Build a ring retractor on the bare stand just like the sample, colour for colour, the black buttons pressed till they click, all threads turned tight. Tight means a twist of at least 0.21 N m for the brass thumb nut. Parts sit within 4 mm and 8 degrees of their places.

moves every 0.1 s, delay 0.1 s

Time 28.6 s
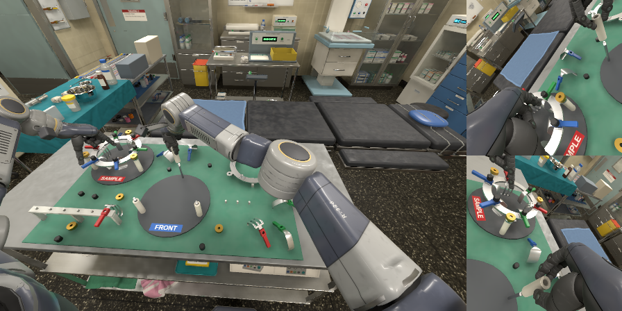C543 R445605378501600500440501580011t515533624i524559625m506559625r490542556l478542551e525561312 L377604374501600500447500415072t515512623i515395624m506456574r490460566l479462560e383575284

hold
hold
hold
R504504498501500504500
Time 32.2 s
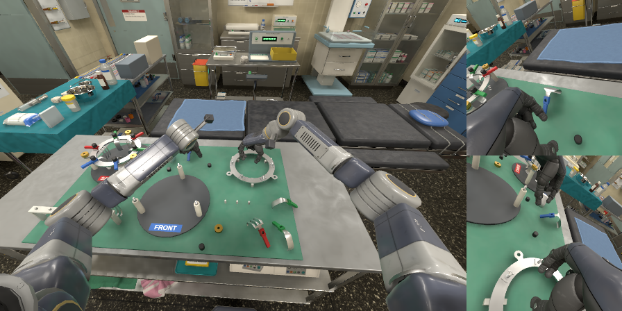C543 R524624384498600500410499543038t514521624i523574625m507573625r490540566l479539559e583580306 L468620390525594525571500430022t515479624i515428625m506457574r490460566l478461560e420593310

R550517504501491499500 L559515510506475496500e570494523
R532521502500494499500 L555520513506477496500e571490517
R514522500500497499500 L548523514505481497500
R503513498 L532523512504488498500
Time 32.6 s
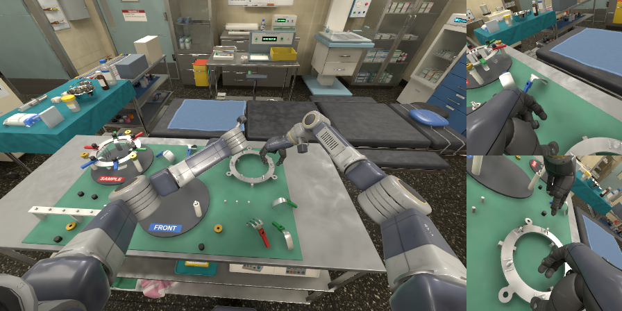C543 R542633386500600500405500532038t514521624i523574625m507573625r490540566l479539559e583582306 L494629397517589542593500463023t515480624i515427625m506456575r490460566l478461560e450590317

R500503498 L517519509502494499500
L505510505
hold
R498499499
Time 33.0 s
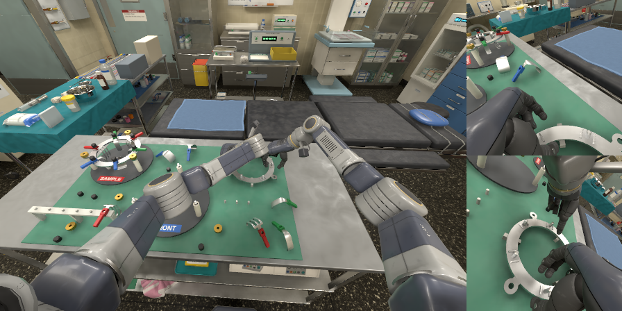C543 R542635386500600500405500532038t514521624i523574625m507573625r490540566l479539559e583583305 L499634400515588544595500468023t515480624i515427625m506456575r490460566l478461560e459588316

hold
hold
hold
R499498499
L498500498
